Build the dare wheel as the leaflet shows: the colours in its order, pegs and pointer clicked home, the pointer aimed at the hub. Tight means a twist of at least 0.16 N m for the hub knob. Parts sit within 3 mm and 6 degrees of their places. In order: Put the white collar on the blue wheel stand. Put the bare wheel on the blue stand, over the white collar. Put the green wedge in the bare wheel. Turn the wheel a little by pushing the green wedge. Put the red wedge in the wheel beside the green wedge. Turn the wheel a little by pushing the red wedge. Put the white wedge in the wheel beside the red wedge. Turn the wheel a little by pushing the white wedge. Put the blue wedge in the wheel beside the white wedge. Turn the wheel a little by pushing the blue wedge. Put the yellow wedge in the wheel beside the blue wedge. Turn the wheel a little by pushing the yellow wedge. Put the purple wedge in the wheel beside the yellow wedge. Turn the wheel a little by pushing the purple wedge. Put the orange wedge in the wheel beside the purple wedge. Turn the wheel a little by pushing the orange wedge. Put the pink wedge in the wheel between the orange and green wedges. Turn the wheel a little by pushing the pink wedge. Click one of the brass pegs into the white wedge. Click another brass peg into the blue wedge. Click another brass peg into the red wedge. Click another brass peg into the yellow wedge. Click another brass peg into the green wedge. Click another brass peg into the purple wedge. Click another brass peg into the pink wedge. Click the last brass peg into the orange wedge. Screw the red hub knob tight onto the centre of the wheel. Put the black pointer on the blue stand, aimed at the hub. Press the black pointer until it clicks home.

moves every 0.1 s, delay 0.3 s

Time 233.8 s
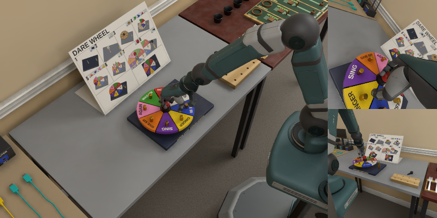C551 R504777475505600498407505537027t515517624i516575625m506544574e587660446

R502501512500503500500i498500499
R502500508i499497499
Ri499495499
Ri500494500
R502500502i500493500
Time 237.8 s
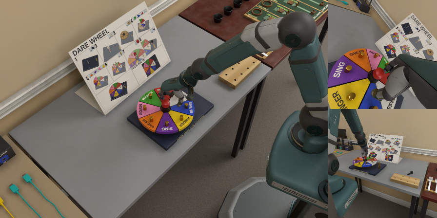C551 R506777483504600498410505543032t514517624i513584625m506544574e587661448

R509500491500499500500i503488499
R506500489500498500500
R502500488500498500500i502497500
R500501489500498499500i500504501
R497500491500497499500i499506501
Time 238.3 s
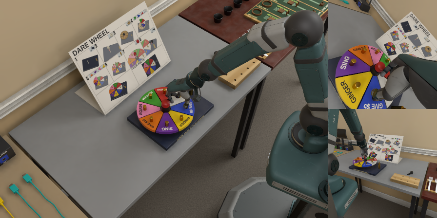C551 R511777480504600498410505543025t514517624i516570624m506543574e591659446

R495500491i499506501
R492500493500498500500i499505500
R490500495500498500500i499505500
R489501498
R489501501i499507501
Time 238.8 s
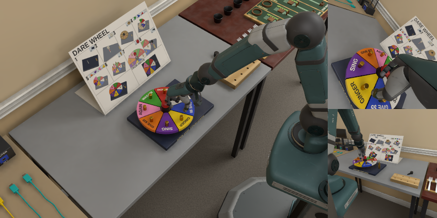C551 R510777475505600498408505539026t515517624i515573625m506544574e590659445

R489501504i499508501
R489501507i499509501
R491501510500501500500i499509500
R494500512500502500500i498509500
R498500513500503500500
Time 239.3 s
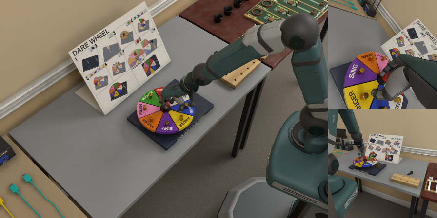C551 R504778475505600498407505537026t515517624i516573625m506544574e587661446

R501500512i498502500
R502500509500502500500i498499500
Ri498496500
Ri499495500
Ri500493500
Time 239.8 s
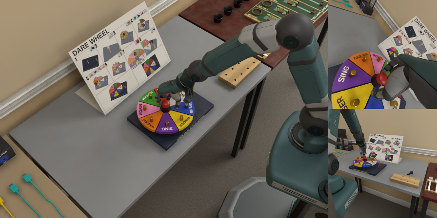C551 R502778480505600498408505540031t515517624i515584626m506544574e585662448

Ri500492500
Ri500492499
Ri501491499
R504501503500501500500i501490499
R507500506500502500500i501489499
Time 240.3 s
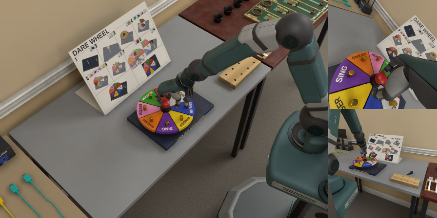C551 R502778480505600498409505540031t514517624i514582626m506544574e585662448

R510500507i501489499
R512500505500502500500i501487499
R513500502
R514500499500501499500i502486499
R513500496i503485499
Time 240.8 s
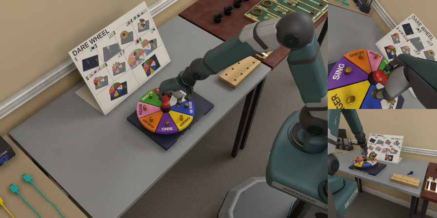C551 R505778483504600498410505543030t514517624i514581625m506544574e587661448

R511500493
R508500490500499500500
R506500489500498500500
R503500490500498500500i500502500
R501500490500498500500i499508501
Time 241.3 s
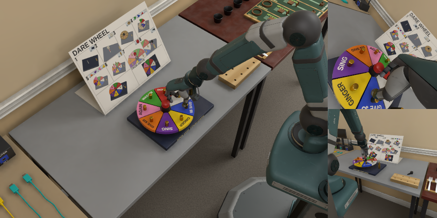C551 R511778481504600498410505543023t514517624i516567624m506543574e590659447

R498500490500498500500i499509501
R495500491500497500500i499507501
R493500493
R491500495500498500500i500504500
R487500496500498500500i500505500
